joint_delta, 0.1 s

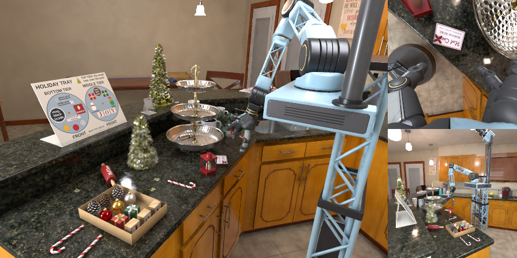R joints 65 63 28 138 20 -26 -25, 431 -186 113, 28 9 -96, 67 -73 13, 116, tips 0 -71 176, 30 125 156, 0 68 178, -30 125 157. Torso joints 877. Base. Camera -94 1044 681, 52 -78 -35, -83 -56 1

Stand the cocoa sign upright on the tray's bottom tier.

R538572516484453473582501t500500500i500500500m500500500r500500500 B500500500
